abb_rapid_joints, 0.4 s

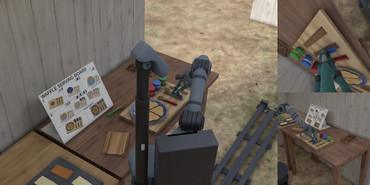R joints 46 -21 55 74 28 55 -23, 698 -190 61, 38 38 -85, -60 -60 -53, 16. Torso joints 739. Base. Camera -1082 364 1468, 78 -14 -61, -17 -98 0
MoveAbsJ [45.8,-21.5,55.3,74.0,28.3,54.9,-23.0], vmax, fine, tool0;
g_MoveTo 16.3;
Set_torso [739.1];
Set_base [0.0,0.0,0.0];

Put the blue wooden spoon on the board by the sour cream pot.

MoveAbsJ [43.8,-20.9,56.2,74.1,25.5,52.4,-18.8], vmax, fine, tool0;
g_MoveTo 13.3;
Set_base [0.1,-0.1,0.0];
